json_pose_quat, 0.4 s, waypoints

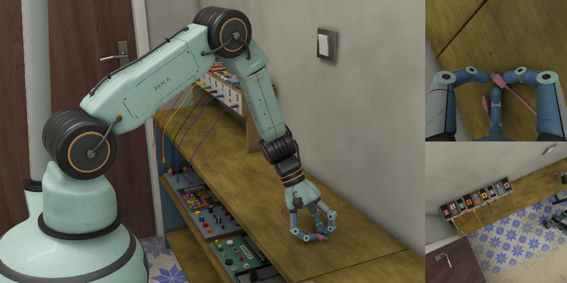R 518 -62 770, 22 -49 -85, -33 78 -53, 26, tips 0 -21 133, 18 11 133, -18 10 133. Base. Camera -145 -904 1460, 38 85 -37, 90 -43 -5
{"arm": {"position": [0.518, -0.062, 0.770], "rotation": [0.059, -0.193, 0.941, -0.271], "gripper": 0.026, "thumb": [0.000, -0.021, 0.133], "index": [0.018, 0.011, 0.133], "middle": [-0.018, 0.010, 0.133]}, "base": [0.000, 0.000, 0.000]}

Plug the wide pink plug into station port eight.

{"arm": {"position": [0.518, -0.063, 0.765], "rotation": [0.060, -0.192, 0.941, -0.271], "gripper": 0.027, "thumb": [0.000, -0.022, 0.133], "middle": [-0.019, 0.011, 0.133]}}
